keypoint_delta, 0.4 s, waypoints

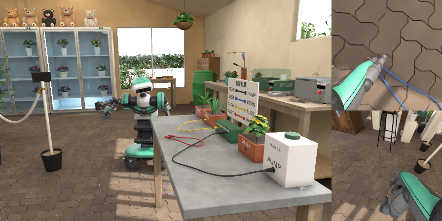R -601 573 2277, 18 88 -43, -98 18 -4, 13, tips 17 27 107, 17 67 108, 6 43 75, -10 40 66, -21 39 60. L 67 1234 2440, -12 62 -77, -45 -73 -52, 31, tips 55 -104 75, 26 -144 96, 5 -155 99, -18 -143 99, -40 -123 85. Base. Camera 1324, 0 21 98, 100 2 0

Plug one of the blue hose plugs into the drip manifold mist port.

R500499499505501502496502502t500500500i500500500m499501500r500500501l501500499 L500501500501503502497496498t500500500i500500500m491504504r509501501l499500500 B500500500
